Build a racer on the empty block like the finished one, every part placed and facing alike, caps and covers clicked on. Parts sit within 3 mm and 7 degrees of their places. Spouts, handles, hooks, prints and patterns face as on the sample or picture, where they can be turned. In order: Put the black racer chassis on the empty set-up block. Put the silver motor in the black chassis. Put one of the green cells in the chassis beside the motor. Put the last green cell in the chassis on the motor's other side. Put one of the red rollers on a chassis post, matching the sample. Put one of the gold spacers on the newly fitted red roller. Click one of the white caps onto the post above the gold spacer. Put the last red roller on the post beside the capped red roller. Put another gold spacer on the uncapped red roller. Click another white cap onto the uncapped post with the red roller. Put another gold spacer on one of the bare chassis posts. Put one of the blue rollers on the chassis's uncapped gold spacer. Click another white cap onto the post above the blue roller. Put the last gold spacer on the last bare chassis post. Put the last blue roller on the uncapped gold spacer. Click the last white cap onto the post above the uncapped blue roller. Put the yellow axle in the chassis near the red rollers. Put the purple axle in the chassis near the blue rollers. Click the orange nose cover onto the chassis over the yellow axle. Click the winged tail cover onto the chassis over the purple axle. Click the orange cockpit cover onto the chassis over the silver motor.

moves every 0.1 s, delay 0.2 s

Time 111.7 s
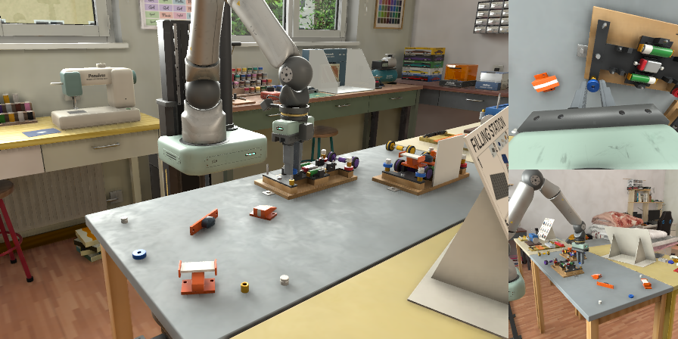C518 R525578481500600500562500578023e475459525

R500508499
R500505499
R500503500
hold
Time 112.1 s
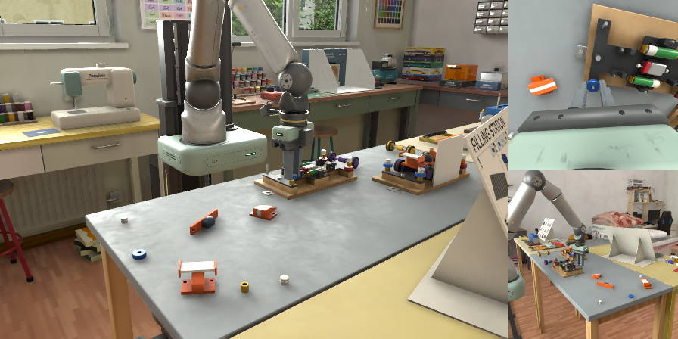C518 R525582481500600500562500578023e476460523

hold
R500500500500500500511
hold
hold
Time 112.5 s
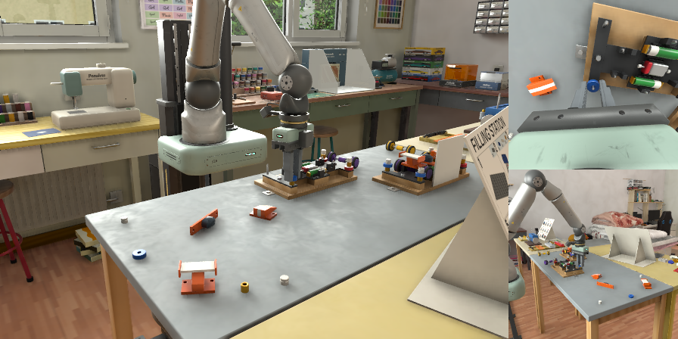C518 R525583481500600500562500578034e476460523

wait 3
R497490499
R491480496
R476480490500501500500
R462487484
